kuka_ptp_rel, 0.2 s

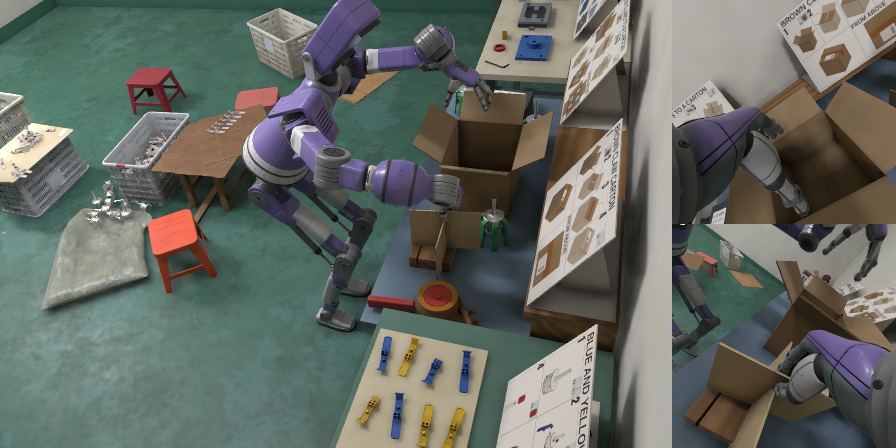R joints -39 127 59 65 147 -80 -90, 547 -302 164, -3 4 -100, -3 100 4, 2, tips 15 38 124, 24 54 125, 6 55 125, -10 42 56. L joints 122 14 -54 97 53 -115 63, 544 -1 334, 0 0 -100, -100 0 0, 96, tips 15 12 123, 21 -106 124, 4 -106 125, -13 -107 122. Torso joints 338. Base. Camera 844 -1530 1326, -34 66 -67, 93 34 -14

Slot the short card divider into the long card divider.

R: GRIP(19.4)
R: SET_thumb({thumb_x 0.1, thumb_y -9.5, thumb_z 0.7})
R: SET_index({index_x 0.5, index_y 11.3, index_z 0.0})
R: SET_middle({middle_x 0.0, middle_y 8.6, middle_z 0.1})
R: SET_ring({ring_x 0.0, ring_y -1.4, ring_z 3.5})
